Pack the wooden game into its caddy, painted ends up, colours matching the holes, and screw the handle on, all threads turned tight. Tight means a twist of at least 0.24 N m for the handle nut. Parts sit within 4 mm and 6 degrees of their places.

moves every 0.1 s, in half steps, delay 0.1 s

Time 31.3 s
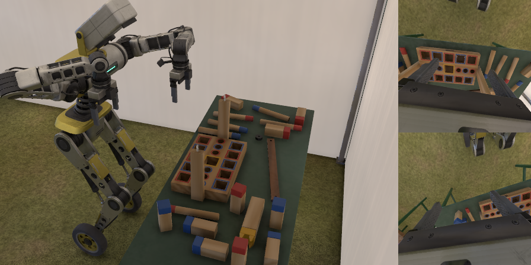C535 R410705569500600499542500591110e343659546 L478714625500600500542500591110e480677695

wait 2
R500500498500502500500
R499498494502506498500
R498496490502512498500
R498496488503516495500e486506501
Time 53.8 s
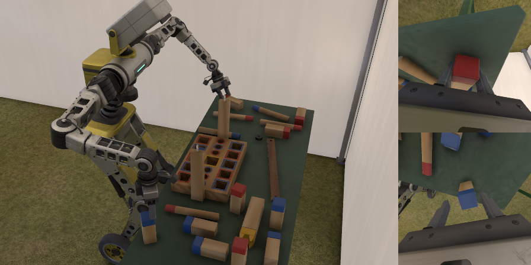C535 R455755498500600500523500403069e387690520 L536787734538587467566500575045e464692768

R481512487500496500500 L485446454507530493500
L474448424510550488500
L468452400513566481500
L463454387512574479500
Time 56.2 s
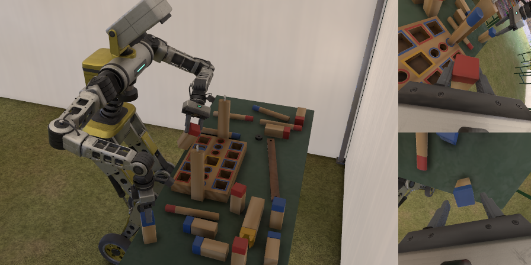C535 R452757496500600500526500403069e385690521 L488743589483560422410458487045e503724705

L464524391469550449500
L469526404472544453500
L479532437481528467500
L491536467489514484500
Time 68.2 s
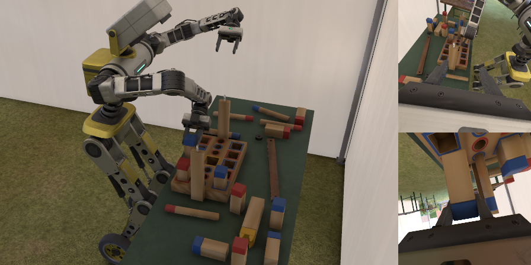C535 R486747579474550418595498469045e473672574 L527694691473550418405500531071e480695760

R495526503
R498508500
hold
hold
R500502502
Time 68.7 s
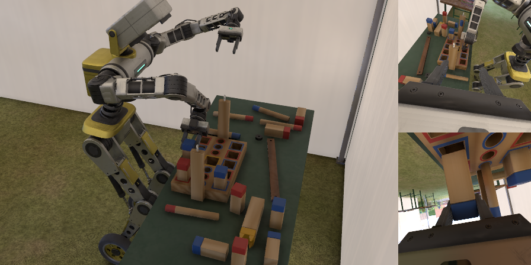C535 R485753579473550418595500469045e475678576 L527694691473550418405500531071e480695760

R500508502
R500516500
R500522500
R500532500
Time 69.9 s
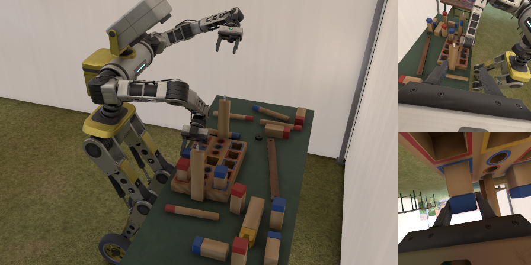C535 R485758579473550418595500469052e476682577 L527694691473550418405500531071e480695760

R493438477516486509500
R487456454532472518500
R480474433546456525500e433438391
R476486419553444528500e402444369
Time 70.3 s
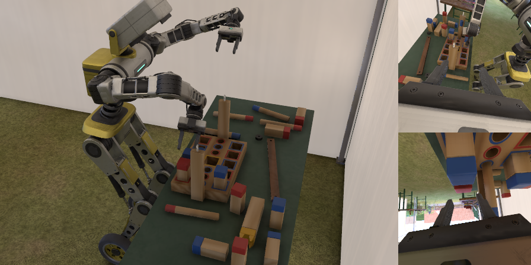C535 R483748572481563425598514487052e470671566 L527694691473550417405500531071e480695760

R473494416552434526500e374462362
R473508416551428522500
R473524418546426517500
R476558419541426510500
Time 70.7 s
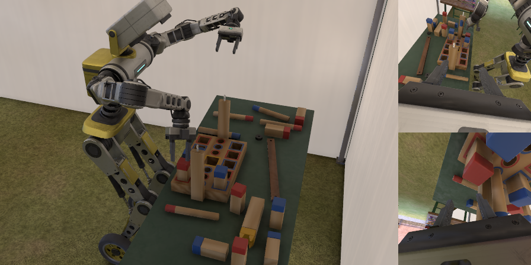C535 R477749551503589454582524552052e434665530 L527693691473550417405500531071e480695760

R475586425536426505500
R476596431531428500500e354592454
R479592437526434497500e371596475
R481574447519446494500e405570493
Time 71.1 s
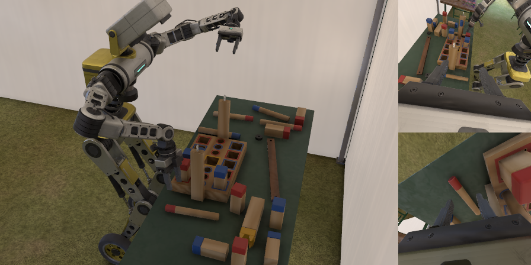C535 R472767538518596480548509587052e409678520 L527694691473550418405500531071e480695760

R485554458513460493500e441542500
R493530477507476495500
R496510493
hold
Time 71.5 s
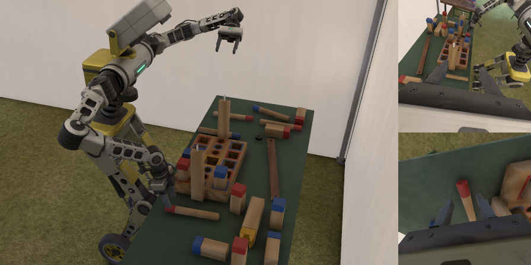C535 R470777530526596494524500597052e394689519 L527694691473550418405500531071e480695760

hold
R500500500
hold
R500506500
R498520500
R498534502500498502500e516510499 Le500500498
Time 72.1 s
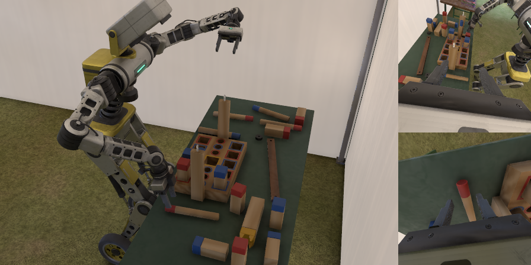C535 R470778530525597494524500597052e395689519 L527694691473550418405500531071e480695760

R500542502e520512500
R500542500e516514501
R500532500
R500522500500500500464
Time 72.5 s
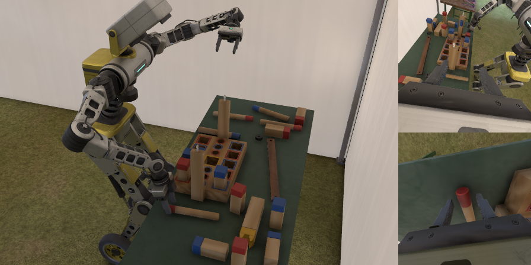C535 R470786531525597494523500597052e399692519 L527694691473550418405500531071e480695760

hold
hold
hold
R500488502
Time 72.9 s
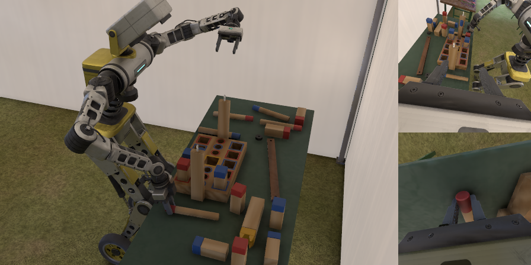C535 R470788531524597494523500597027e400693519 L527694691473550418405500531071e480695760

R501462504
R505430507504504499500
R509400516508506500500
R513380526512508500500
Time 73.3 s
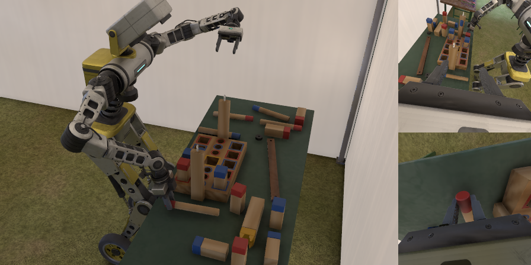C535 R470780531524597495525499597027e396692519 L527694691473550418405500531071e480695760

R516372531515510501500
R516372531515510501500
R519372533516510501500
R519372533516510501500
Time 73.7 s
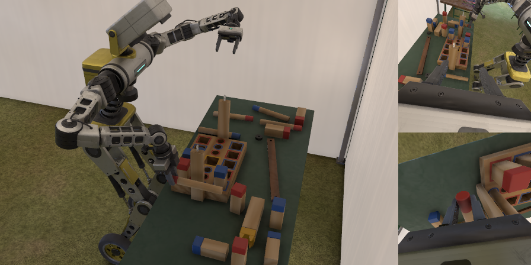C535 R474749538524597504532488594027e391688519 L527694691473550418405500531071e480695760

R519372533515508503500
R519376535517510503500
R523386544521514504500
R533408561528518507500
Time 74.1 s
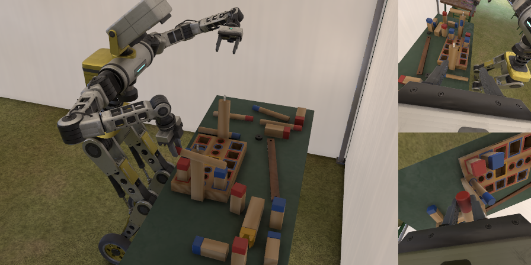C535 R477724545523597513539479590027e396684519 L527694691473550418405500531071e480695760

R548444588541526512500
R559478611551534518500e571470508
R563506620554536524500
R563520620554534526500
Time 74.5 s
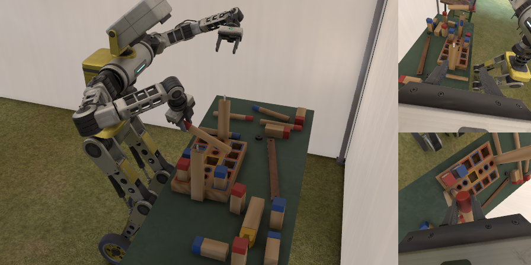C535 R489711567517590541561458567027e415676521 L527694691473550418405500531071e480695760

R563526620555532530500
R565526620554530534500
R565526620553528538500e587526529
R563526620551524543500e591534539
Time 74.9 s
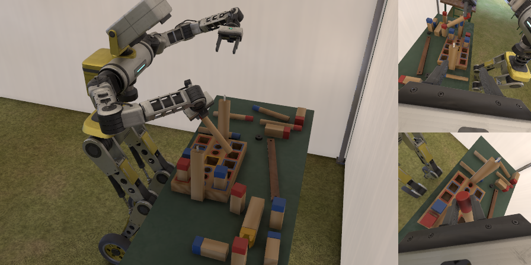C535 R500715591510573568582455536027e429679524 L527693691473550418405500531071e480695760

R564526618548520545500e593548549
R564526614546516546500e591560557
R558526607544512546500e578568564
R549530590536510540500e566564564
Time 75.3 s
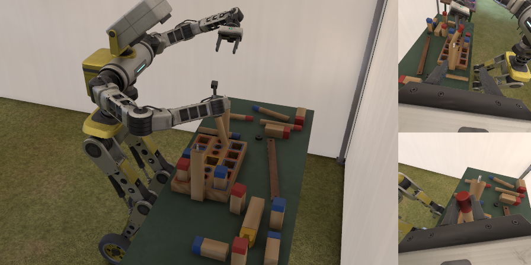C535 R516721620499541591598484508027e455692539 L527694691473550418405500531071e480695760

R532540557524506526500
R516538527511502512500
R506522509
hold
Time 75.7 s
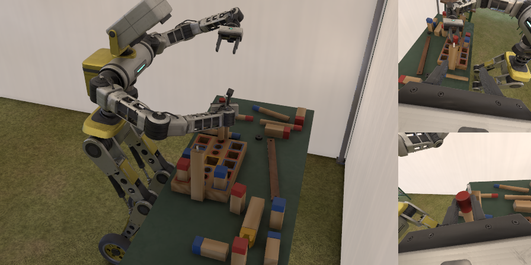C535 R522727631496526597600500504027e460701546 L527694691473550418405500531071e480695760

R500502498500502500500
R500502498
R500502500500500500500
R500502500
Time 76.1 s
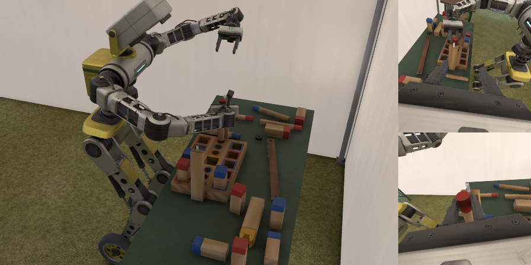C535 R522728631497526597600500503027e460701546 L527694691473550418405500531071e480695760

R498504500502500500500
R498510498
R500518498
R500526500
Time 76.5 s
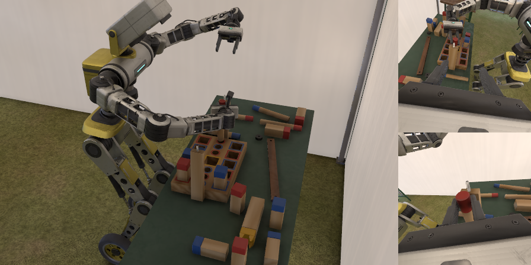C535 R521729631497525597600500503027e460702546 L527694691473550418405500531071e480695760

R498536502
R500542500
R500536498
R500524500500500500513
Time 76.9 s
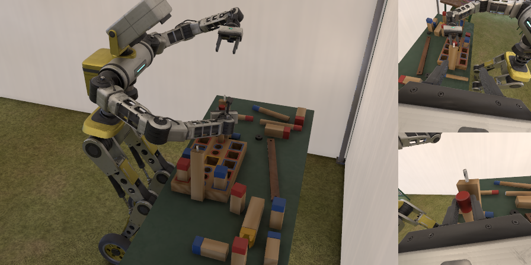C535 R522737631497525597600500503027e460707548 L527694691473550418405500531071e480695760

R500510500
hold
hold
R502492498
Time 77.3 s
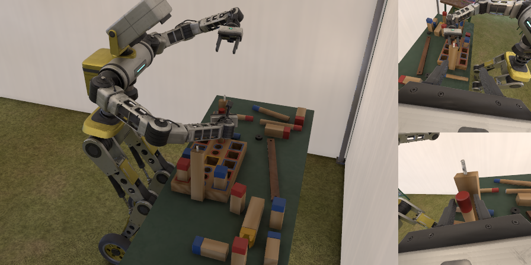C535 R521739631497525597600500503040e460708548 L527694691473550418405500531071e480695760

R503470495498500500500
R508458480495504505500
R519468451488510511500
R527488423481516518500
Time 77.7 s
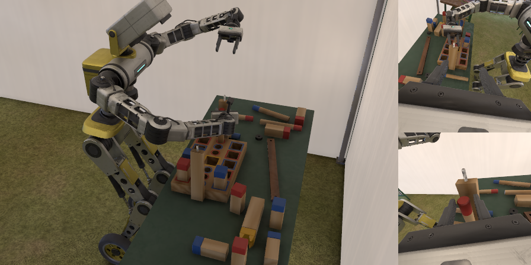C535 R523733628498528596600503501040e459702545 L527694691473550418405500531071e480695760

R534508397476522523500e490456480
R537522380473528526506e486456480
R534526373473532526500
R525528373472534524507
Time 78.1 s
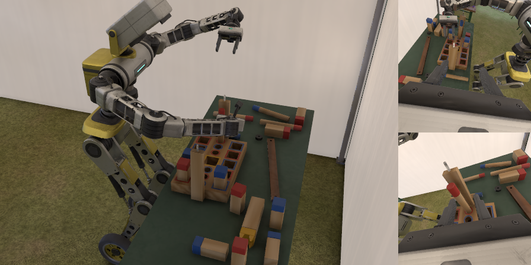C535 R530735608507543590597517484046e457695542 L527693691473550418405500531071e480695760

R519530372472536524500
R513528371474538524507
R507528370474540522500
R498528370476542521508e476470482
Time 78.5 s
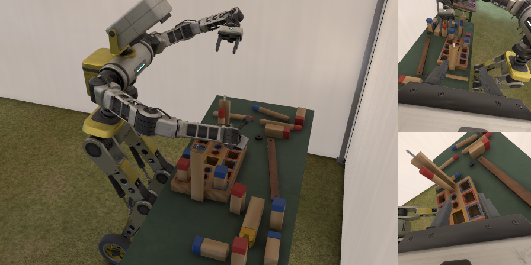C535 R534741579520563575584528454060e453690537 L527694691473550418405500531071e480695760

R490528369477546519500e471474477
R484526369477546517500e465480476
R474526371478546515500e462482475
R469530374478548511500
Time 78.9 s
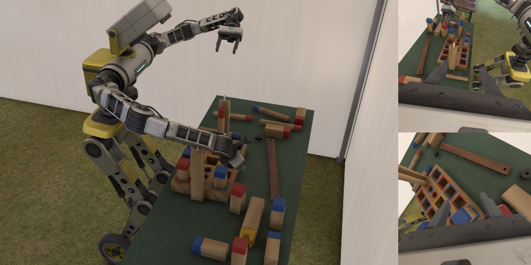C535 R532747549532579553559528424068e446685532 L527694691473550418405500531071e480695760

R462538379479548508500
R456544384483546507500e452514473
R451546385484546503500e447520472
R445550389484546501500e446522474
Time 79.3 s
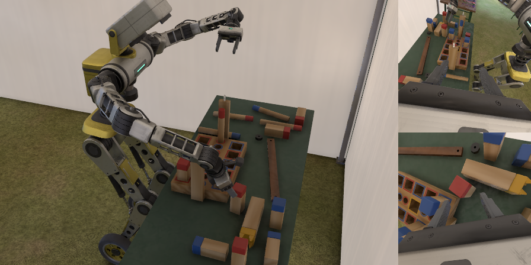C535 R524755522541587527525518405068e436684526 L527694691473550418405500531071e480695760

R440548392484544501500e447518480
R434546397485544499500e447516482
R433542401487542495500e445520482
R436536415489536494500e451522487 Le502504498
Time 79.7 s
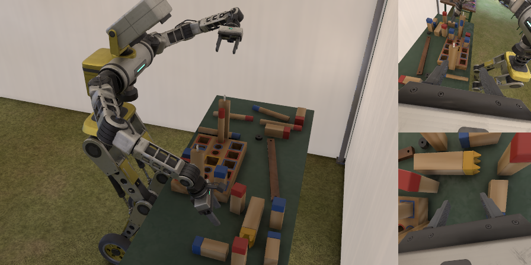C535 R509767495546589498487505401068e421690521 L527694691473550418405500531071e480695760

R451526436491528496500
R470516461493518497500
R486510482
hold
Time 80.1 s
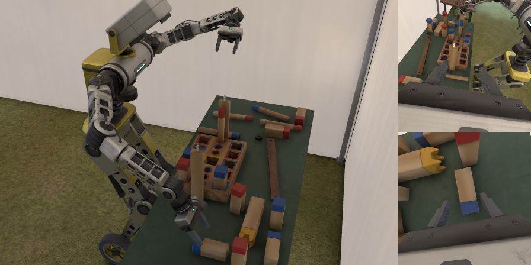C535 R500772483548587485469500405068e416691520 L527694691473550418405500531071e480696759

hold
hold
R502500500495500487500
R502502500491500473500
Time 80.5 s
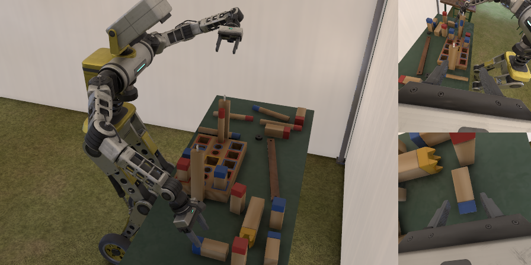C535 R500772483549586484469500405068e416691520 L527694691473550418405500531071e480696759

R500520500492502479500e475518499
R500538500
R502552500
R500554500
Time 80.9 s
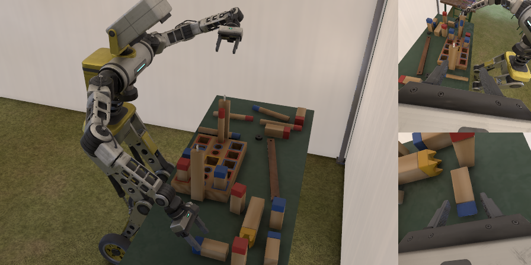C535 R500780483558579480468499405068e414697520 L527694691473550418405500531071e480696759

R498546500
R500532500500500500464
R500516500
hold
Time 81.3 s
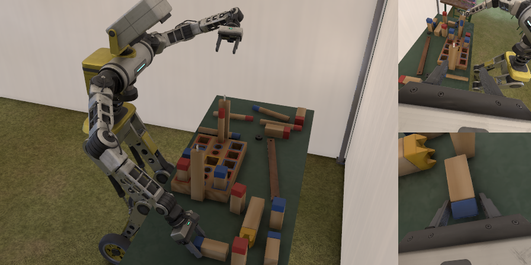C535 R500787483558579480468500405045e416701521 L527694691473550418405500531071e480696759

hold
R500496500
R505472503502500500500
R514446509506502499500
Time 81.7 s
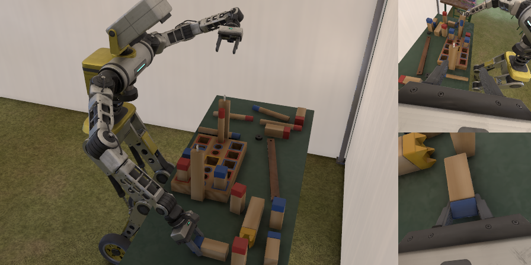C535 R500787483558579480469500405045e416701521 L527694691473550418405500531071e480696759

R535428532516506499500
R556420554526512499500
R569422570533516500500
R575430581537518501500e542468508
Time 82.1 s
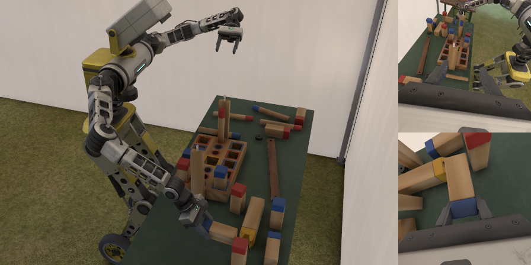C535 R511769494557581490460517410045e418692520 L527694691473550418405500531071e480696759

R577438589541520502500e553472512 Le502500500
R573442591544522504500e552480516
R568442596542522504500e551478518
R565442599542522506500 Le498494502
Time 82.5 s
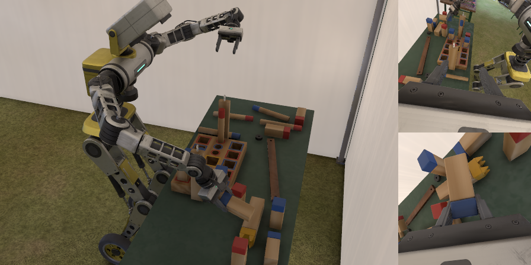C535 R525757511555584506448539424045e427688522 L527694691473550418405500531071e480696759

R560448604545524509500
R555458611546524513500
R550474618546524515500 L500500500
R545486624546526517500
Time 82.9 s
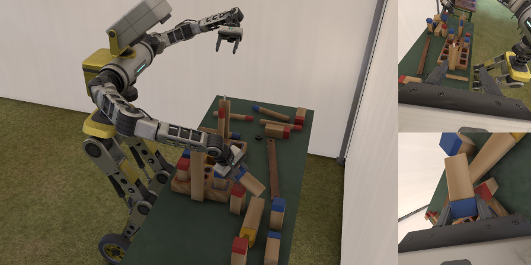C535 R538747535550583525432555452045e440684528 L527693691473550418405500531071e480695760

R536498627547526519500
R528502629546524524500
R518504631544524526500
R512504632542524526500
